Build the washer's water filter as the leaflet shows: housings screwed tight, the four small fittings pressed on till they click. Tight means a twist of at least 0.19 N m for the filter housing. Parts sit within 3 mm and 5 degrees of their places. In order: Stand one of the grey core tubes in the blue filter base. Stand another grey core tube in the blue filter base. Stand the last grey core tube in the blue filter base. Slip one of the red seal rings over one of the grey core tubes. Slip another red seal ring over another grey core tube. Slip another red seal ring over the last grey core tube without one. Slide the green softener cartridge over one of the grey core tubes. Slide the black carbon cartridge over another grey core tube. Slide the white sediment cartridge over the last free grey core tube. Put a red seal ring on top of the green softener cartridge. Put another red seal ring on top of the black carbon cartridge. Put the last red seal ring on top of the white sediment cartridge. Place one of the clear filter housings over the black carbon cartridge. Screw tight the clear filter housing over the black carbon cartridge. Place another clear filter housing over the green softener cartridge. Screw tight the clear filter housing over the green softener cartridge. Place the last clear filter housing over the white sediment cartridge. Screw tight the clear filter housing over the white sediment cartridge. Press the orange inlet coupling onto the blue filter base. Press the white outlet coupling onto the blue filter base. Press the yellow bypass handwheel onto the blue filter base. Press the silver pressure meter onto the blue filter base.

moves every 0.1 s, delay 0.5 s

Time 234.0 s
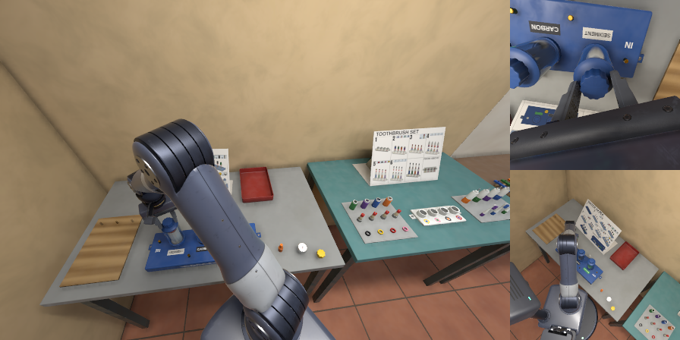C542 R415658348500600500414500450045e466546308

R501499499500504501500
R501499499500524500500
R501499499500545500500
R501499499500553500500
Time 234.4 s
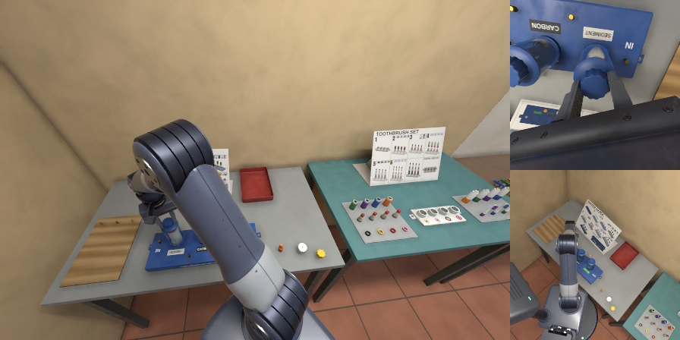C542 R415658348501600500414500449037e466546308

R501499499500555500500
R501499499501555500500
R500499499501555500500
R500499499500555499500
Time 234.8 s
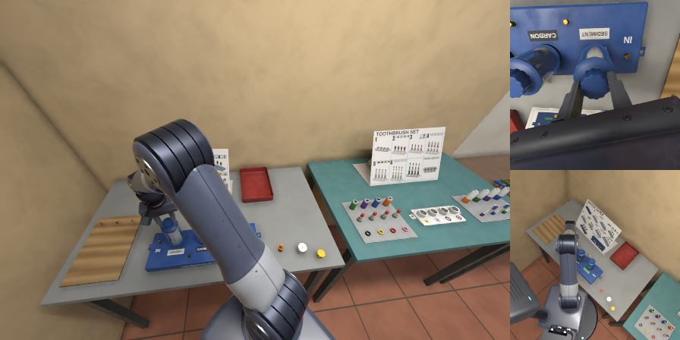C542 R415658348500600500404500471037e466546308

R500499499500555500500
R500499500500555500500
R500499500500555499500
R500499500500556499500
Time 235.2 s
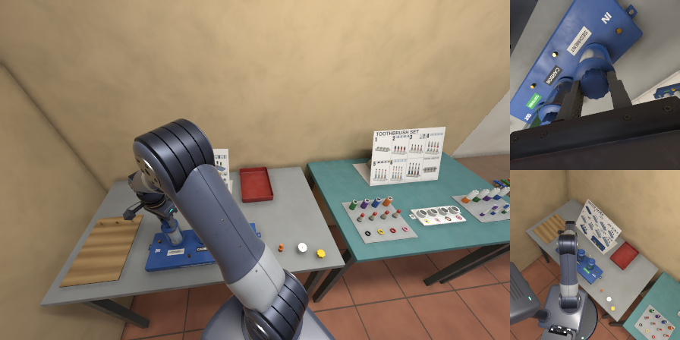C542 R415659348500600500414500552037e467546308

R500499500500556500500
R500499500500555500500
R500499500501555500500
R500499501501555500500
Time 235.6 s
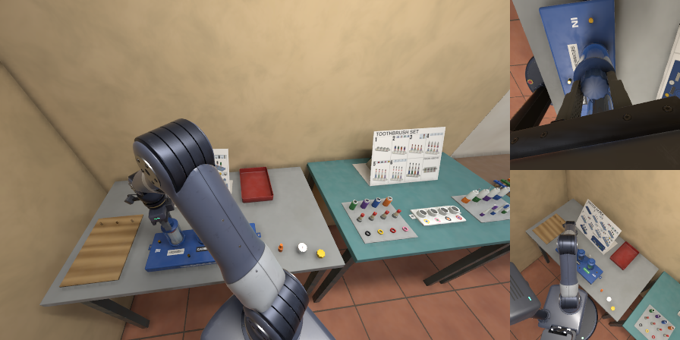C542 R415659348500600500480500598037e467546308

R500499501501555499500
R500499501501555499500
R500499501501554499500
R500499501501554499500
